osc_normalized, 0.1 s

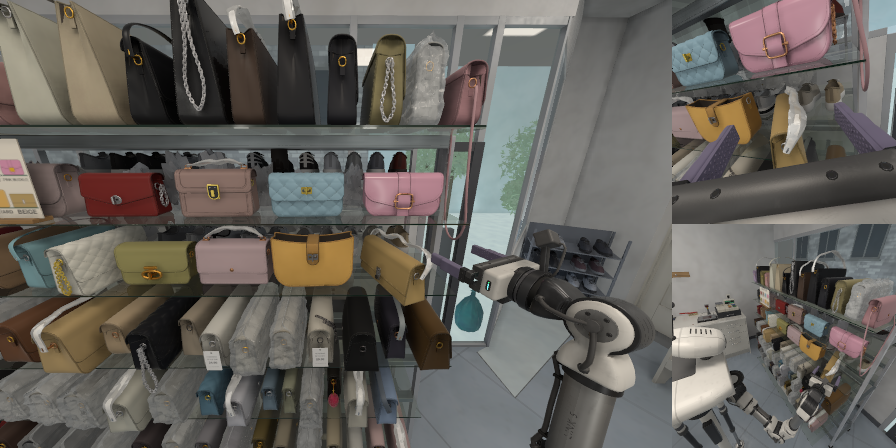R 709 -266 1292, 93 37 0, 37 -93 0, 110. Base. Head 0 17. Camera 263 0 1499, 96 0 -29, 0 -100 0

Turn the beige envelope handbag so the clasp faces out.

[0.004, 0.032, -0.127, 0.000, 0.000, 0.000, -0.99, 0.000, 0.000, 0.000, 0.000, 0.000]
